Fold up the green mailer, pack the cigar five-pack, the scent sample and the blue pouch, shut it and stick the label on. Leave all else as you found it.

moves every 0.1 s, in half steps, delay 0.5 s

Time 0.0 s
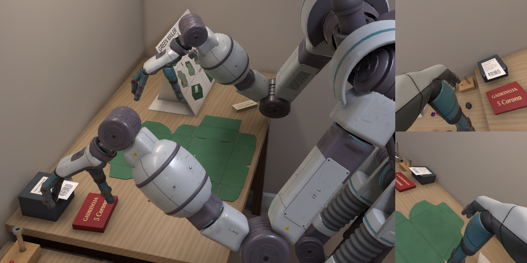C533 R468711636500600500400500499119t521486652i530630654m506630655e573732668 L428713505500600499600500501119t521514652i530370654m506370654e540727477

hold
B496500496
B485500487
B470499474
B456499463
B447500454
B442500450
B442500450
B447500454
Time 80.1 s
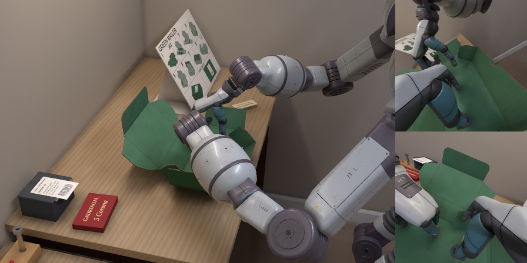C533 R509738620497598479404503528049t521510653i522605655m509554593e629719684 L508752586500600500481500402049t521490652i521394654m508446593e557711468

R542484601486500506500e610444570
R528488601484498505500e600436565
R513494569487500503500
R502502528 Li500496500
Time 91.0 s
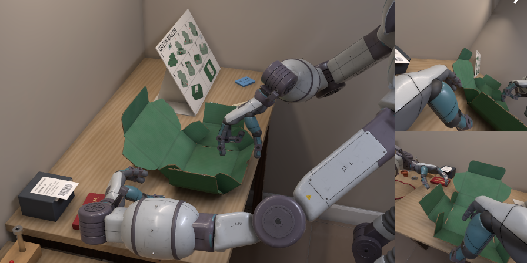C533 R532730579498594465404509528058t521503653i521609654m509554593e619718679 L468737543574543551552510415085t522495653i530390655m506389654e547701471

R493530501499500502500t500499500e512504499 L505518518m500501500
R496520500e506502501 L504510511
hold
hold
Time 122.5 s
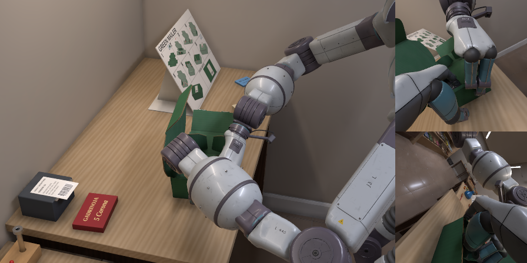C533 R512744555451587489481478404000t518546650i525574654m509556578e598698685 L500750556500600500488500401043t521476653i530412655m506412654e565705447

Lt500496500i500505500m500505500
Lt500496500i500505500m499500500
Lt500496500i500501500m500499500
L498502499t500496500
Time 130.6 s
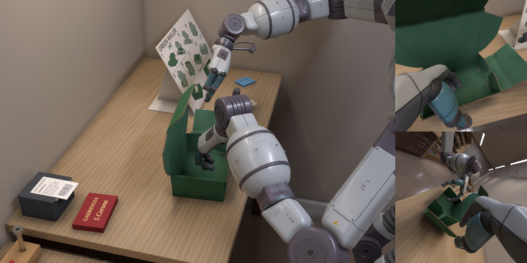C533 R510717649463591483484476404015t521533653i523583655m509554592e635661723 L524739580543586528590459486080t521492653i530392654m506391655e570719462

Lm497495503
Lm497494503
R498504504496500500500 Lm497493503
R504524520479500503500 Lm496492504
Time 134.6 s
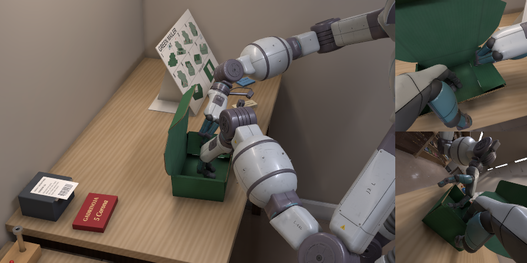C533 R506742614461590479483471406013t521535652i523582654m509555585e623688708 L525746580540587528592463485079t521492653i530392654m506393654e574721460

R501516498t504511498i501491498 Lm496476501
R499518497t505511497i502489497
R499520497t505512497 Lm497476501
R499522497t505512497i502488496m500500499
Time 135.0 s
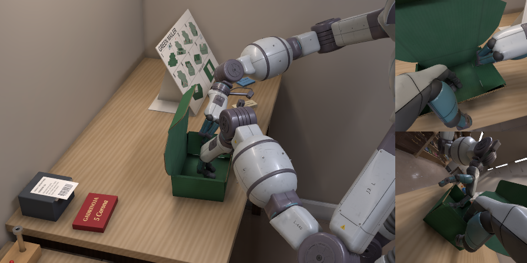C533 R506742615461590480483471406008t520538652i523579654m509555583e623688708 L525746580540587528592463485079t521492653i530392654m506393654e574721460

Rt503513497i502487496
R498522499t503514496i502486495
R498522499t504515496i503485495m500500499
R498524499
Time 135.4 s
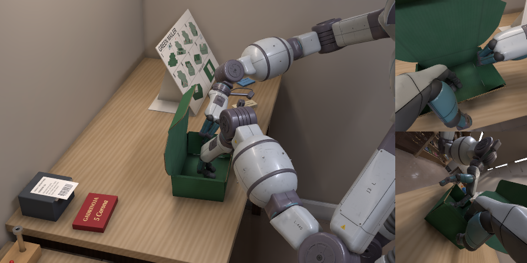C533 R506743615461590480483471406004t520541652i524577654m509555583e624688708 L525746580540587528592463485080t521492653i530392654m506392654e574721460

Rt504516495i503484494m500500499
R500528500499498497500 Lm496477501
R500532500501498498500t504517495i502482494m500499498
R500536500
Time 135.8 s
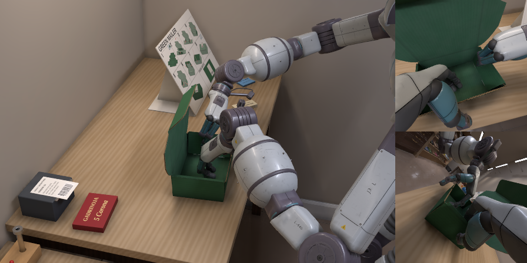C533 R506743616461590480483471406003t519542651i524577654m509555582e624688708 L525746580540587528592463485080t521492653i530392654m506392654e574721460

R500542500502498496500t504517494i503481493 Lm496478502
R500546500
R500552500502498496500
R500552500
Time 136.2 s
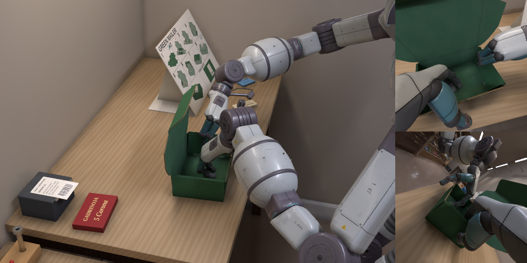C533 R506743616461590480483472406003t519543651i524577653m509557581e624688708 L525746580540587528592463485080t521492653i530392654m506391654e574721460

Lm496480501
hold
hold
L499510502500500491500t500501500i500498500m496479501
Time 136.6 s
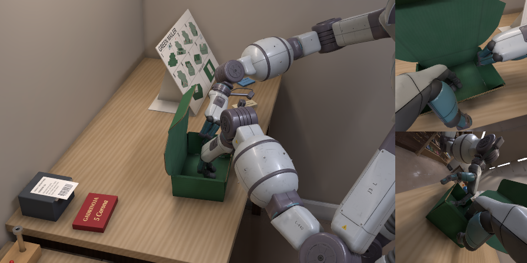C533 R506744616461590482483474405002t519544650i524576653m509558579e623688708 L525745580540587528592463485080t521492653i530392654m506391655e574721460

L504498506502496496500
L513504524506488514500
L525516544510480534500t500501500
L537524556512478539500m500493499
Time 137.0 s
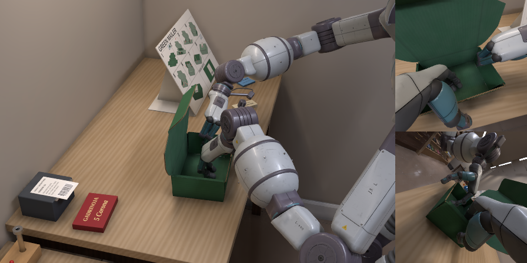C533 R506744616461591483483475405002t519544650i524575653m509558579e623687708 L525745580539588528592463485080t521492653i530392654m506391655e574721460

L536524562512482535500m501501500
L524518565507490521500m502507500e537538543
L512512562505496509500m502510500e509526549
L504510546m502510500e499516542
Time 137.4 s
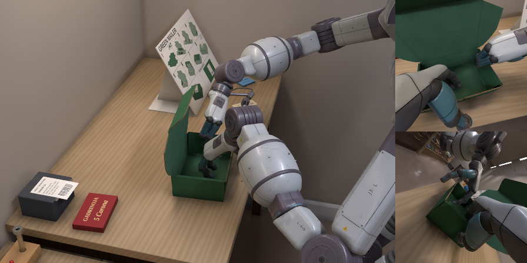C533 R506744616461591484483475405002t519544650i524575653m509558578e623687708 L527744582533589531594469488088t521493653i530391654m502378656e577723460

L501508530m502509500e498508528
L498506521m502509500
L497506519m501508500
L497504519m501506500
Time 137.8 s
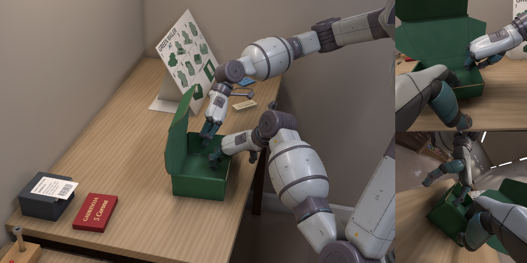C533 R506744616461591484483475405001t519545650i524574652m509558578e623687708 L533747594505591540600495500091t521494653i530390654m503374655e589732467

L499504520m500504499
L499504520
Ri502486495m500498501 L499504520m499500500
L499504520i501500501
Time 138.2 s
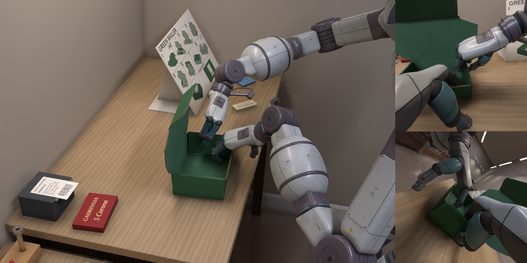C533 R506744616461591484483475405001t519545650i524574652m509558578e623687708 L535748602504591541600496500085t521494653i530390654m506386655e588735474

L499506520
L498506517501502498500i503501501m500499500
Lm500498500
Li504501500
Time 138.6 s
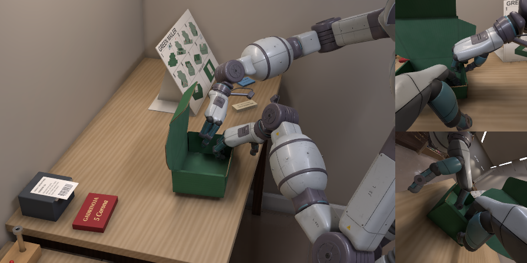C533 R506744617461591484483475405000t519545650i525571652m509558578e623687708 L535748605504591541600496501082t521494653i529390654m506392654e588736478

Lm500499500
R500548491 Li505501500
R500550491
R499552488 Li506501500
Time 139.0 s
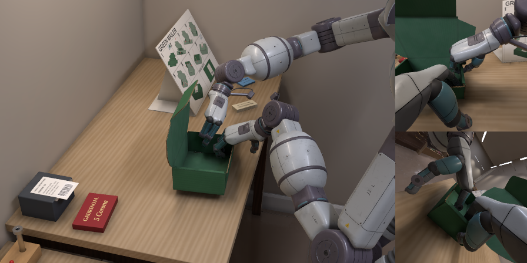C533 R506744617461591484483476405000t519545650i525568651m509558577e623687708 L536748608503591541600496502082t521494653i526390655m506391655e588737481

R500554487
R500556487 Li507501501
R498558486e496524485 Li507502501
R500560487 Li507502501
R500560487 Li508503501
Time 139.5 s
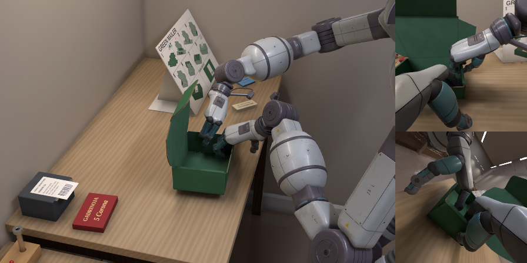C533 R506744617461591484483475405000t519544650i525568651m509558577e623687708 L535748608503591541600496503083t521494653i527390654m506390654e589737481

Li508503501
Rt505519495
Li508503500
hold
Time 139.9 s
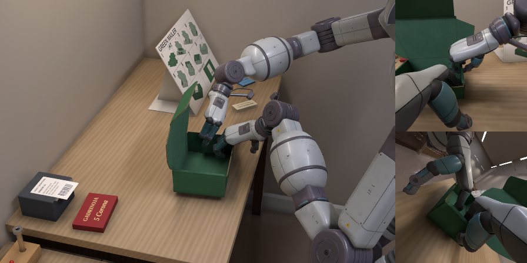C533 R506745616461591484482476405000t519542650i525566650m509558577e623687708 L536748607503591541600496503083t521494653i528389654m506390654e589737481

R500552491
R500542491i501493497
R500534491 Li507503501
R500526491
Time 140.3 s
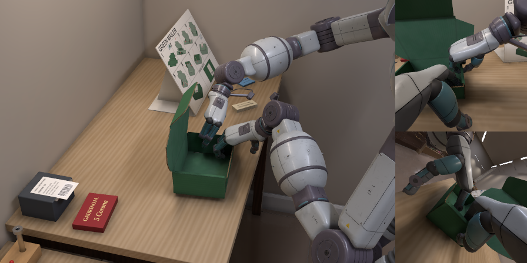C533 R506745616461591485482476405000t519542650i526566650m509558577e622687708 L535748607503591540600495504083t521494653i529390655m506390654e589737481

hold
Li504501500
hold
Li503500500
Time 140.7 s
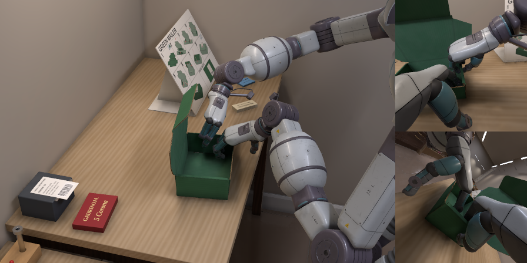C533 R506745616462591485482476404000t518541651i526565650m509558577e622687708 L535748608503591540600495503083t521494653i532390654m506390654e589737482

R500526496 L500502500t500498500i498502500m500502500
L501500485t500495500i496505500m500505500
R500524496 L498494468t500492500i495508500m500508500e499488462
R501520498 L499478462t500490500i497509500m500510500e494484462
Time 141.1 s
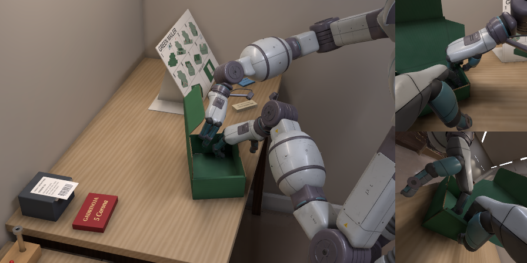C533 R506744615461591484483476405000t517542651i526565650m509558577e622687708 L535748608504591541600495502082t521494653i535392655m506390654e588737482

R501516498 L502456465t500489500i499510500m500511500e488486474
R498514499495498493500 L503440470t500491500i500505500m500505500e482486487
R497512501495496488500 L506430478497504501500t500498500i500504500m500505500e473484496
R496512500495496484500 L508440488492518507500t500498500e462476490
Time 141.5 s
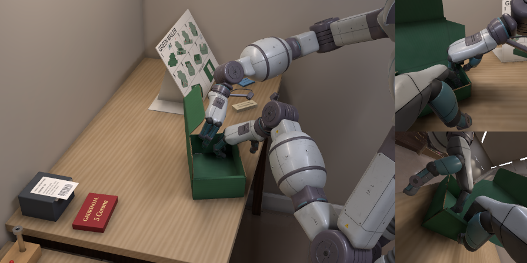C533 R506744615461591483483475405000t517542651i526565650m509558578e622687708 L536748606504591541600495501075t521491653i532395655m506394654e589737480

R495512497494496481500 L511460496488534512500i500504500m500502500e454468480
R495512497494494479500t507521494i502488496 L514476503485544517500t499500500i500501500e452462472
R494512499494494479500 L517484506483552521500t500499500
Rt507521494i503487495 L516486508482554522500
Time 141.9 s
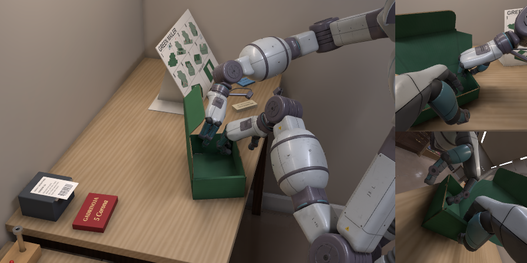C533 R506744615464592482483475405000t517543651i526566650m509557578e622687708 L536737599504591541600496500054t522479653i530405655m506404655e586734474

R498512499497500492500i503486494 L515486510481554520500
L510490516481554520500
L502496523483556521500e444450492
L496500527483556521500e441448498
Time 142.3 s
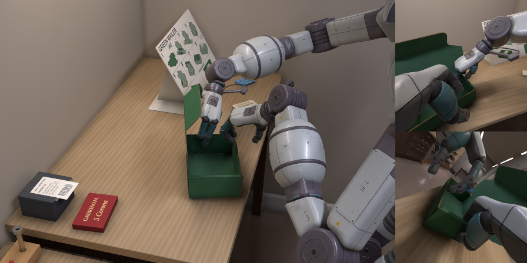C533 R506744615475595479484475405000t517544651i525567651m509557577e617687706 L539728598503595531596506474050t521478653i530408655m506406654e577727470

R500514500497498496500 L490500529482554522500
L490500533482554522500
L488502534483554521500
L483506534483556521500
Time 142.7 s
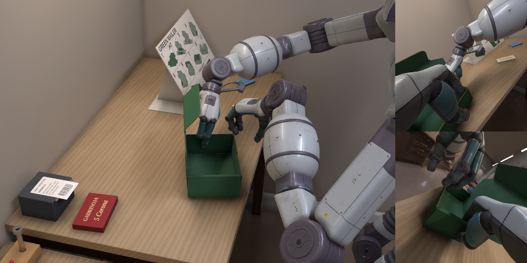C533 R505744615479595479483475405000t517545652i527567652m509557578e615686705 L542725600496598517576514437050t521478653i530407655m506406654e566718466

L478510536481556520500
L459518542481554520500
L447524545484550519500
L461518530490532511500e469466523
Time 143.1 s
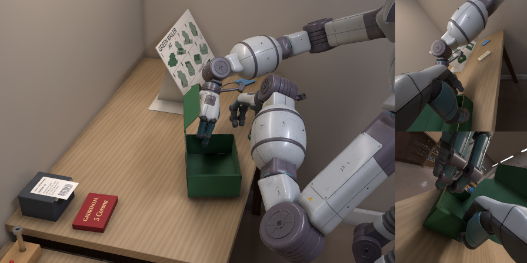C533 R505744615479595479483475405000t517545652i527567652m509557578e615686705 L540725606483598507541513410050t521478653i530407655m506406654e554707468

L484508510e488484507
hold
hold
hold
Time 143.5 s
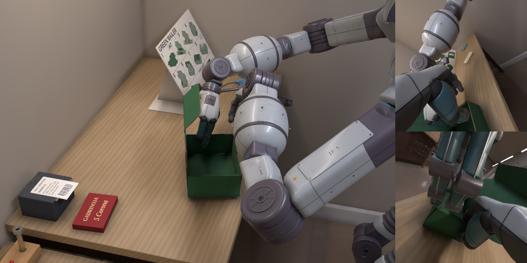C533 R505744615479595479483475405000t517545652i527567652m509557578e615686705 L533727614469595503500503400050t521478653i530407655m506406654e542697474

hold
L499504502
L497506501
hold
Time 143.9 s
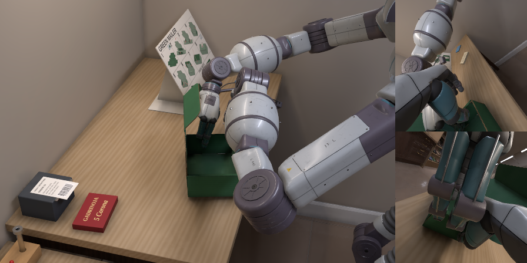C533 R505744615479595479483475405000t517545652i527567652m509557578e615686705 L530729616467594503491500400050t521478653i530407655m506406654e538692478

hold
hold
R501512498 L492522498t500496500i500505500m500504500
L485542495t500495500i500507500m500505500
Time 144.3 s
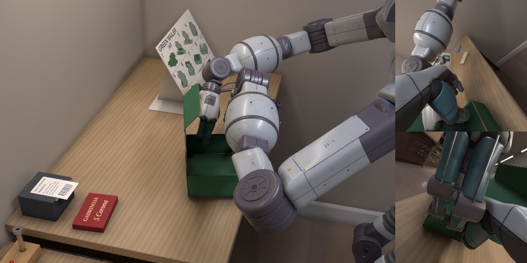C533 R505744615479595479483475405000t517545652i527567652m509557578e615686705 L530729616467594503491500400050t521478653i530407655m506406654e538692477

R501510498 L480550495t500495500i500507500m500505500
L480548495t500496500i500507500m500505500
R500508500i501485493 L484546497t500496500i500507500m500505500
R500506500 L484544497501500503500t500496500i500507500m500505500
L487536498t500495500i500507500m500505500
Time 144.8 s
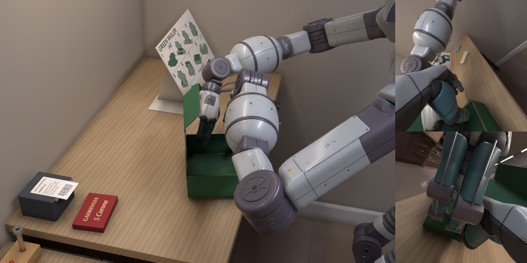C533 R505744615479595479483475405000t517545652i527567652m509557578e615686705 L529731616467594503491500400048t521477653i530409655m506407655e539693477

L492532498500500500500t500495500i500507500m500505500
L494526499t500495500i500507500m500505500
L494522499t500495500i500507499m500505500
L495514497t500495500i500507499m500505500
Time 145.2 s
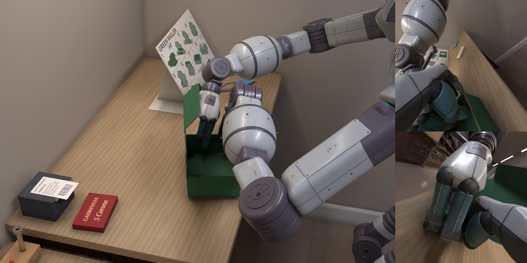C533 R505744615479595479483475405000t517545652i526567652m509557578e615686705 L526741615467594503491500400034t522471653i530418655m506414655e542696475

Lt500495500i500506500m500505500
L499504497t499495500i500501500m500505500
L500502496t499494500i500500499m500505500
Lt500499500m500505500
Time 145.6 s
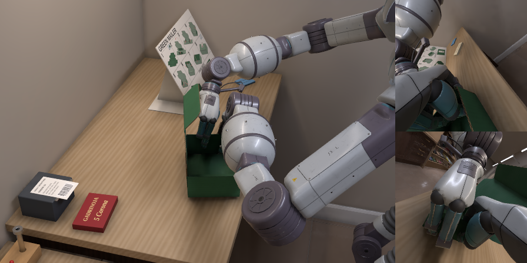C533 R505744615479595478483475405000t517545652i525567652m509557578e615686705 L524748615466594503491500400021t522466653i530427655m506421655e544699475

L500502496m500505500
R500506500 Lm500505500
Lt501489497i500507498m500503498
Lt502479493i499513495m500505496
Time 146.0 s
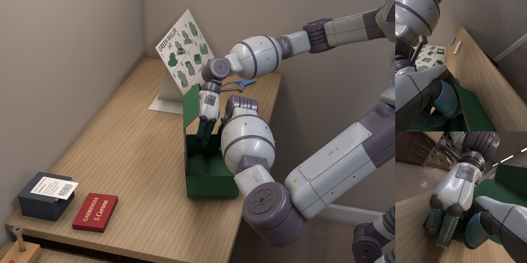C533 R505744615479595478483475405000t517545652i525567652m509557578e615686705 L523750614466594503491500400010t522460654i530432656m506427655e544699474

Lt503472490i499517493m501507495
Lt503474491m501508496
hold
hold
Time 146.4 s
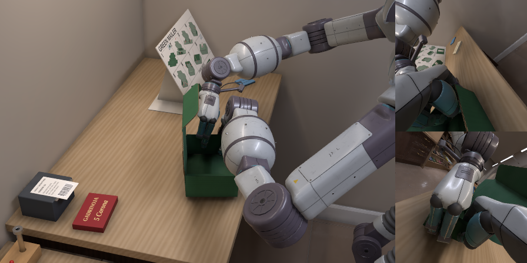C533 R505744615479595478483475405000t517545652i525568652m509557578e615686705 L523750614466594503491500400007t521459654i530430655m506432655e544699474

hold
hold
Rt506519494i503483493
L500500500
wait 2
R500514500
R500520500 L503504499
R500526500
R500534500t507521492i503486494 L500506500
